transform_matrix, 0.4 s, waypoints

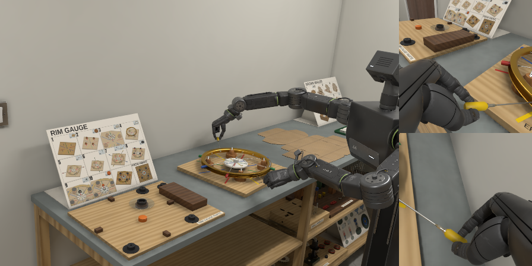R 545 -596 78, 0 0 -100, 98 -19 0, 2, tips 13 28 104, 14 48 105, 6 38 53, -9 36 47, -17 33 44. L 510 -56 75, 9 -70 -70, -99 -10 -2, 2, tips 13 -28 104, 14 -48 106, 6 -37 53, -8 -36 47, -17 -34 44. Base. Camera 1254 1403 787, -28 -91 -31, -96 27 7
right matrix: 0.187 0.982 0.000 0.545 0.982 -0.187 0.000 -0.596 0.000 0.000 -1.000 0.078; gripper: 0.002; thumb: 0.013 0.028 0.104; index: 0.014 0.048 0.105; middle: 0.006 0.038 0.053; ring: -0.009 0.036 0.047; little: -0.017 0.033 0.044
left matrix: 0.057 -0.995 0.086 0.510 -0.703 -0.101 -0.704 -0.056 0.709 -0.020 -0.705 0.075; gripper: 0.002; thumb: 0.013 -0.028 0.104; index: 0.014 -0.048 0.106; middle: 0.006 -0.037 0.053; ring: -0.008 -0.036 0.047; little: -0.017 -0.034 0.044
base: 0.000 0.000 0.000

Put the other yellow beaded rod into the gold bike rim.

right matrix: -0.055 0.999 -0.002 0.574 0.993 0.054 0.108 -0.549 0.108 0.004 -0.994 0.062; gripper: 0.000; thumb: 0.014 0.039 0.101; index: 0.015 0.036 0.101; middle: 0.006 0.037 0.053
left matrix: 0.128 -0.978 0.165 0.502 -0.619 -0.209 -0.757 -0.106 0.775 -0.005 -0.632 0.057; gripper: 0.000; thumb: 0.014 -0.041 0.100; index: 0.015 -0.035 0.101; ring: -0.009 -0.035 0.047
